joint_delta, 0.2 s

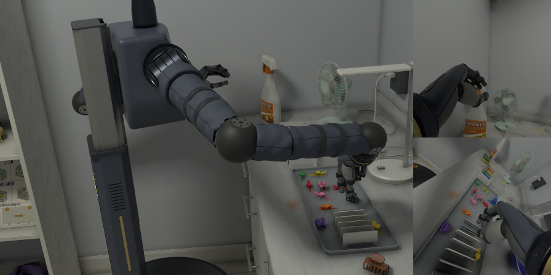R joints 30 76 -38 83 116 -73 -82, 449 -446 94, 1 1 -100, 25 97 1, 10, tips 15 34 124, 24 59 125, 7 59 125, -10 40 66, -22 40 59. L joints -50 20 8 137 24 27 27, 354 242 231, 89 -43 -13, -32 -40 -86, 15, tips 15 -32 124, 21 -62 125, 4 -62 125, -13 -62 121, -28 -64 109. Torso joints 660. Base. Camera -164 -1438 753, 23 89 -39, 96 -28 -8

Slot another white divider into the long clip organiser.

R492491499463498491463499t500501500i500500500m500499500r500500499l501500499 L500500500500500500500501t501500500m500500500l500500500 B500500500
